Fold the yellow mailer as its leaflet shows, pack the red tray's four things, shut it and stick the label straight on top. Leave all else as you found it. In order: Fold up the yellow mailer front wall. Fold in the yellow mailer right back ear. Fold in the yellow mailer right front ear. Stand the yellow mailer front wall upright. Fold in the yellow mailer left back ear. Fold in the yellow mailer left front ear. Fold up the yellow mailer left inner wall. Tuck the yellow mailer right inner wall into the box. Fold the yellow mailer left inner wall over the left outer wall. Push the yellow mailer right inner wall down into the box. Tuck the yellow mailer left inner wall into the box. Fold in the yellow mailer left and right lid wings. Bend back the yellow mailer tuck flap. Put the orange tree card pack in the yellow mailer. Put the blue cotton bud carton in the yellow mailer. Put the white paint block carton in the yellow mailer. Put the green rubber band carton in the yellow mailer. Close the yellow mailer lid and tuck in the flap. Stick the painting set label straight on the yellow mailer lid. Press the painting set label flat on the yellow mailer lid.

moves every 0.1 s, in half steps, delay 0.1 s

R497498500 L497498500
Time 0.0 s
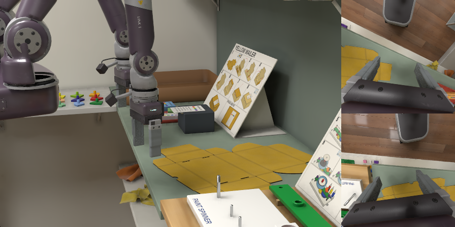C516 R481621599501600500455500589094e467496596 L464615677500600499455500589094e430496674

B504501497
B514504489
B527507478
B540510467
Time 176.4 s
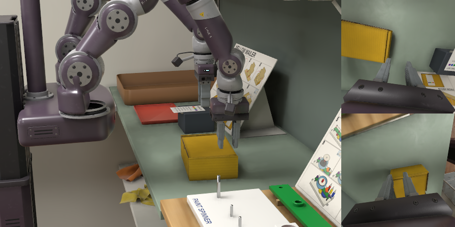C516 R535624612498599514400500490028e496510603 L523613681500600500490500600040e470510688

L494500501
hold
hold
hold
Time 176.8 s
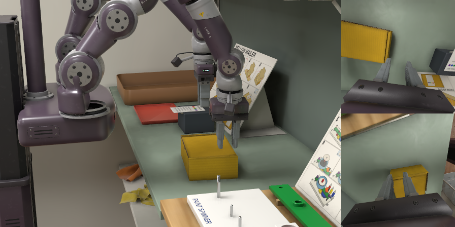C516 R534624612498599514400500490028e496509603 L522613681500600500490500600040e470510688

L484492549499486479500
L467484594499474458500
L451478615499468448500
L447478609502468450500
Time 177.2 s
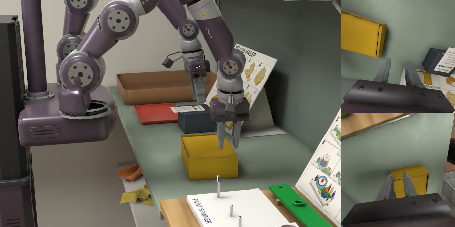C516 R535624612498599514400499490028e496510603 L519611694519598500479504598040e462505693

L448480599505468453500
Re503502503 L449482588507470457500e409500511
L445484584509470454500e419504504
Re500498500 L435482589514468452500e450496508
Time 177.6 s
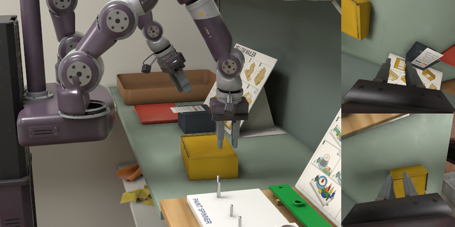C516 R534624612498599514400499490028e496510603 L509607713549586511460512591040e443501698

Re498500499 L453488580531494466500e504492521
Re498502499 L488502565553532489500e549500535
L511512553566556505500e564514545
L511514550571562508500e547524546
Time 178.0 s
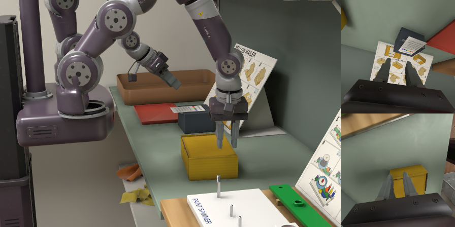C516 R534623612499599514400500490028e496510603 L502606728566571526468495595040e441500702

R497500500 L498512550572564507500e529528550
L486512548572564507500
L473510545572564507500
L465512543571564508500
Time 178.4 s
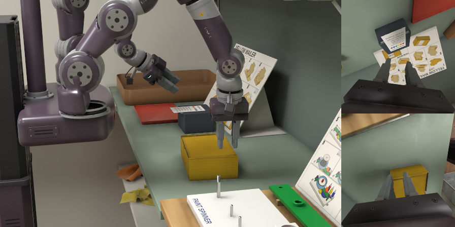C516 R534624612498599514400500490028e496510603 L502609738574561527514447584040e447505713

L458512536569562507500
L451514525569562507500
L457520509560554505500
L467530493550544505500
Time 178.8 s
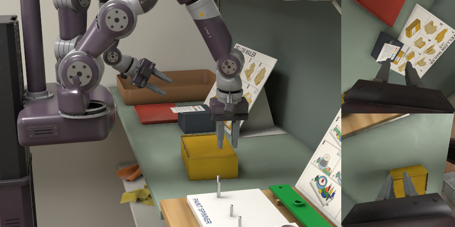C516 R534624613498599514400500490028e496510603 L493612745582554520546418535040e442512725

L486546476533528504500
L504560460513514503500
L511548465504504501500
L504520483
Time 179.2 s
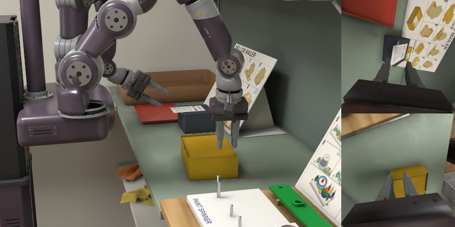C516 R534624612498599514400500490028e496510603 L492623739584553515552415510040e442522732

L499502494
hold
hold
L505506507
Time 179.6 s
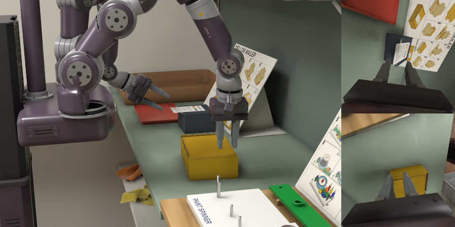C516 R534624612498599514400500490028e496510603 L492624738584553516552415509040e444525732

L514516514499500502500
L521522515
L524520512
L523518506
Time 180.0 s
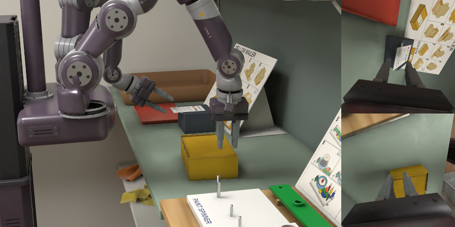C516 R534624613498599514400500490028e496510603 L496628741583553515552415510040e446527733

L525516505
L517510501
hold
L500498500
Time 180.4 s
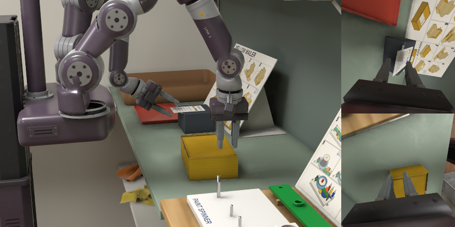C516 R534624613498599514400500490028e496510603 L500631742583553515552415510040e451531734

L497498500500500500474
hold
L498498499
hold
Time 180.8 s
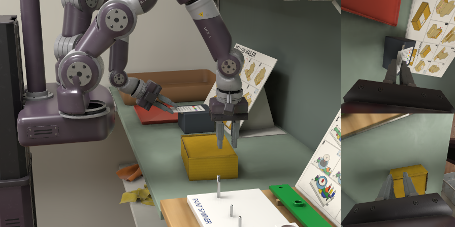C516 R534624612498599514400500490028e496510603 L500631742583553515552415510014e451531734

hold
L501492498
R498498499 L503484500501500498486
L503486500
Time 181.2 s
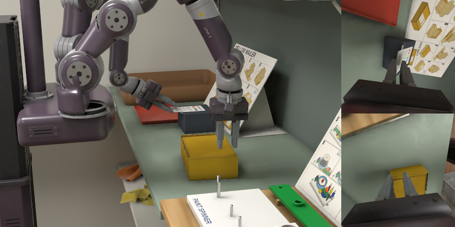C516 R534624613498599514400500490028e496510603 L500630742583553515553415510012e451531733

hold
L498490499
L503472500
L507456501
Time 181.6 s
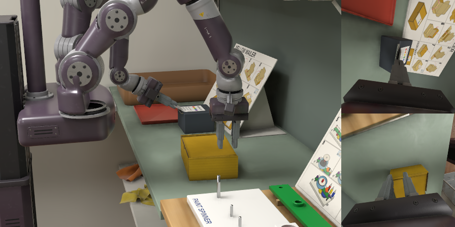C516 R534624613498599513400500490028e496510603 L501627742584553515552415510000e451529732

L510452500
L510452500
L509452502
L504446501
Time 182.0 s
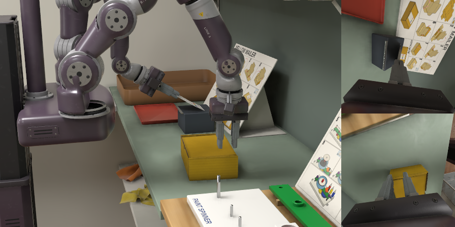C516 R534624612498599514400500490028e496510603 L503617742583553515552415510000e448520727

L496438499
L491450498
L494476498
hold
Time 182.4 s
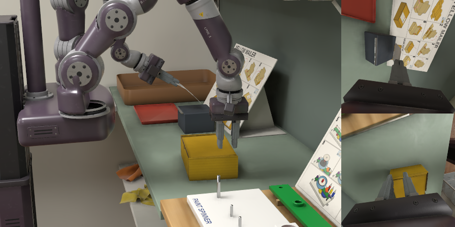C516 R534624612498599514400500490028e496510603 L503607742583553515552415510000e443510720

hold
hold
hold
hold
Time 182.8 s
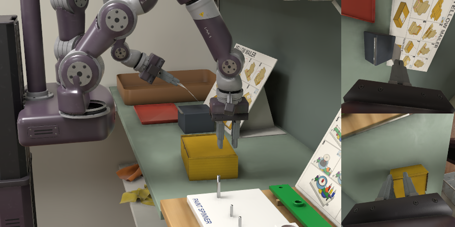C516 R534624613498599514400500490028e496510603 L503607743584553515552415510000e443510720

L498496499
hold
hold
L531486456498508519500
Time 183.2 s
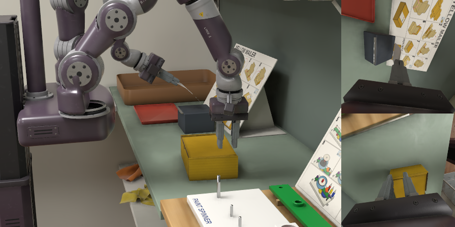C516 R534624612498599514400500490028e496510603 L503607742584553515552415510000e443510720

Re498500499 L562474408497516536500e518442424
L564474374496514533500e517448416
L547484366498510519500e514470429
Re501498498 L533496359498506509500e515486435
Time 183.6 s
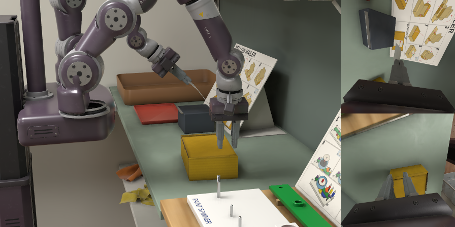C516 R534624612498599514400500490028e496510603 L515603724573568508568427507000e445502708

Re498500499 L521504357e523494436
L514508356e523502434
L513508358e523506431
Re498500499 L511508360e525508428
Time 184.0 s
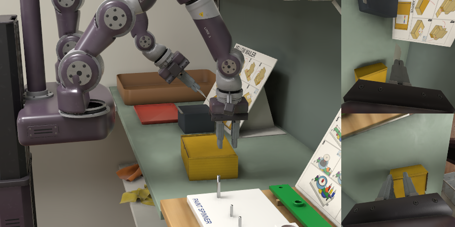C516 R534624612498599514400500490028e496510603 L519604695571570507570428506000e449500694

L508508360
L508508360
L509508363498502499500
L507508364
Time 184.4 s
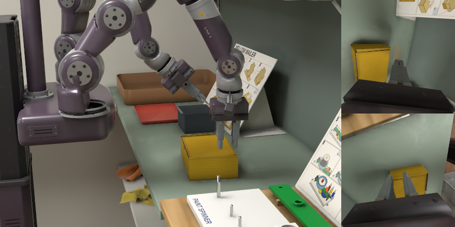C516 R534624612498599514400500490028e496510603 L522606666571570507570428506000e454502678

L506508369
L503508389
L499508419
L499504458
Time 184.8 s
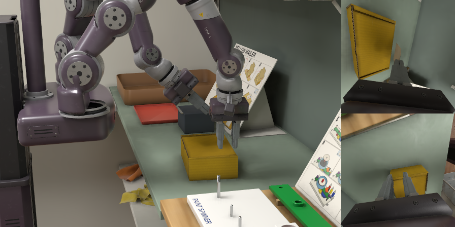C516 R534624612498599514400500490028e496510603 L523608641571570507570428506000e457507662

L499500486
hold
hold
hold
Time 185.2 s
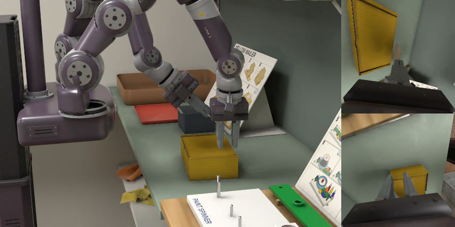C516 R534624612498599514400500490028e496510603 L523608638571570506570428506000e457508659

hold
L497500503
hold
hold
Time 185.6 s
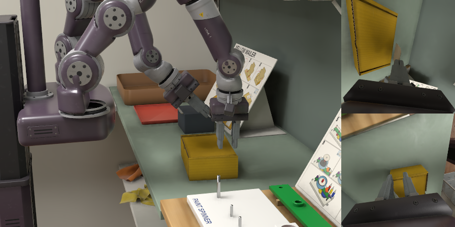C516 R534624612498599514400500490028e496510603 L523609638571570506570428506000e457508659

hold
L492506506
L487516510
L484526507
L485532503
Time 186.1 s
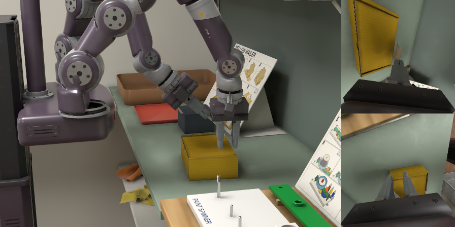C516 R534624612498599514400500490028e496510603 L522610639571570506570428506000e457509659

L477534499
R496498507 L470532499
R490500541493500499500 L467532499
R484504577484500497500 L470534499
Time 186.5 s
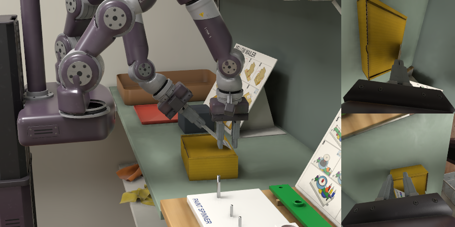C516 R534624613498599514400500490028e496510603 L518617639572570506569428506000e458513655

R481506596481502498500 L476536501
R483510597484502497500 L479538501
R483522587488500498500 L484540500
R486534571496500499500 L491538498
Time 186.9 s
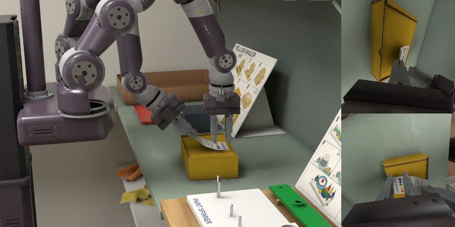C516 R531625630500600502400500491028e494510617 L513625639572570506569428506000e458519650

R490538541 L494524501
R497534516 L494508501500500500512
R499522502
hold
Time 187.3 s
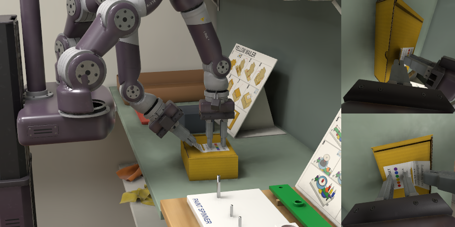C516 R529633640500600500400500491028e497516626 L512630639572569506568427506012e460523647

hold
L497496500
L484484500
L472470503
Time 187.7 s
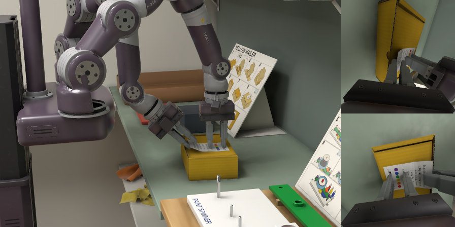C516 R530633640501600500400501491028e497516626 L512630638572569506569428506012e460523647

L472462528
R497504497 L477458556
R494494498 L487458580500500503500
R486482499 L494456593501500506505
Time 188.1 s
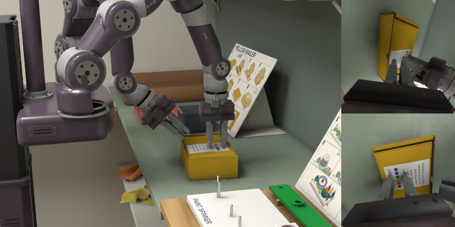C516 R529633640501600500400501491028e497516626 L506623644572569506569428506012e455516652

R466482498 L499456602501498508500
R447490495 L501454609500498510514
R440498495 L504454612500498510500
R448504497 L505458605500498510511
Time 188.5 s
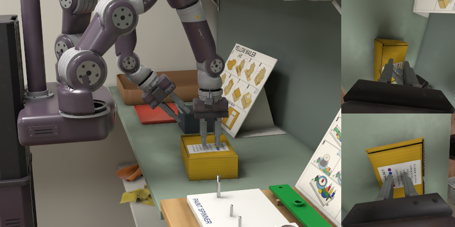C516 R523631639501600500400501491028e493512625 L506614664568574505573432506029e453505671

R468514498 L503474569
R488520498
R497516497 L500498503
L501498498503500500500
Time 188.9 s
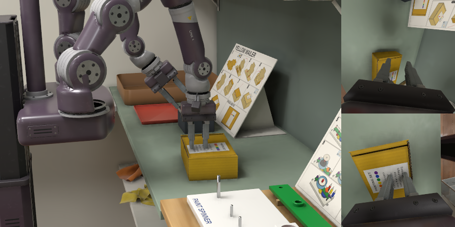C516 R516633639500600500400500491028e492512626 L507609679564577505576436507040e449499683

hold
hold
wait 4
L503500497
hold
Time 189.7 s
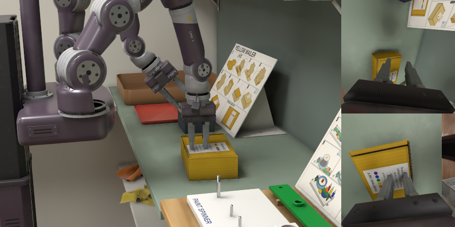C516 R516633639501600500400501491028e492512626 L507609678564576505576436506040e449499683

hold
L498498499
hold
R500500497
R499472492
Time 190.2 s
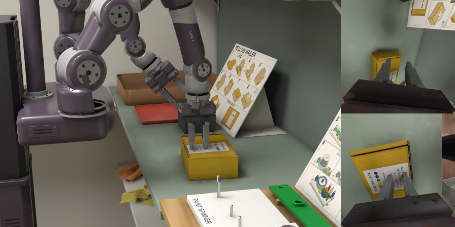C516 R516633639501600500400501491028e492512626 L507609678564576505576436506040e450499683

R500440482
R502430453
R504438423499500502504
R507446405
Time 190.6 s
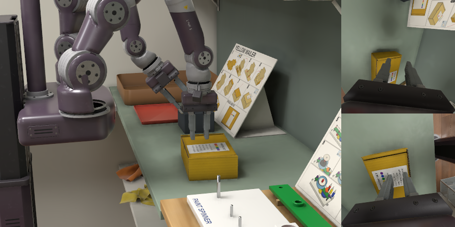C516 R517623632501600501400501491030e487506621 L508609678564577505576436506040e450499683

R508448401500500500508
R507450400
R506452407
R501468442
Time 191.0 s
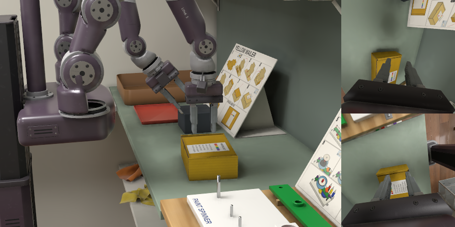C516 R519613612500600501400501491040e480499607 L508609678564577505576436506040e450499683

R498486477
hold
hold
hold
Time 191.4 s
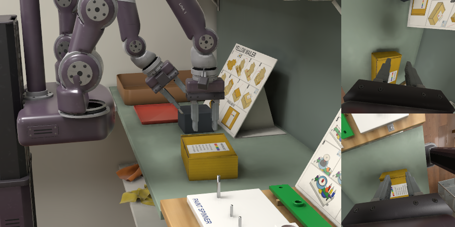C516 R519610607500600501400500491040e478497604 L508609678564577505576436506040e450499683

hold
hold
hold
hold
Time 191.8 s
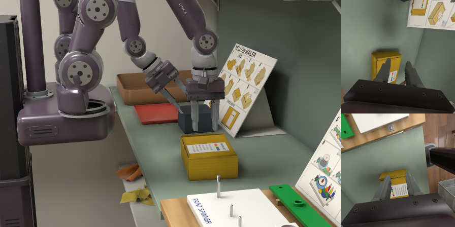C516 R519610607500600500400500491040e478497604 L508609678564577505576436506040e450499683

hold
hold
hold
hold
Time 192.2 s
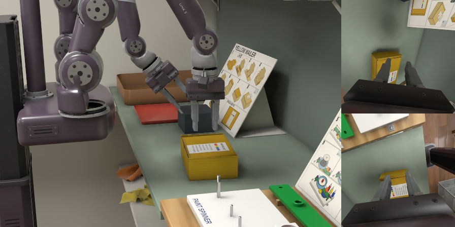C516 R519610607500600500400500491040e478497604 L508609678564577505576436506040e450499683

done
